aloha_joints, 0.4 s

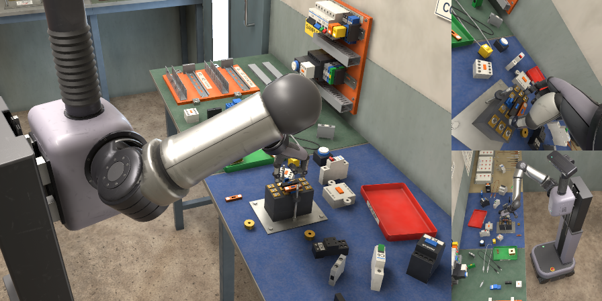R joints 129 30 42 121 65 59 -69, 483 -79 110, 0 0 -100, 97 -25 0, 35, tips 13 7 105, 13 72 106, 5 36 62, -9 34 55. Torso joints 801. Base. Camera -148 -757 792, 46 70 -55, 83 -55 0
[2.244, 0.521, 0.728, 2.118, 1.130, 1.023, -1.200, 0.44, 0.013, 0.007, 0.105, 0.013, 0.072, 0.106, 0.005, 0.036, 0.062, -0.009, 0.034, 0.055, 0.801, 0.000, 0.000, 0.000]

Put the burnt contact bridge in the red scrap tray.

[2.197, 0.519, 0.726, 2.114, 1.077, 1.026, -1.165, 0.44, 0.013, 0.007, 0.105, 0.013, 0.072, 0.106, 0.005, 0.037, 0.062, -0.009, 0.034, 0.055, 0.800, 0.000, 0.000, 0.000]
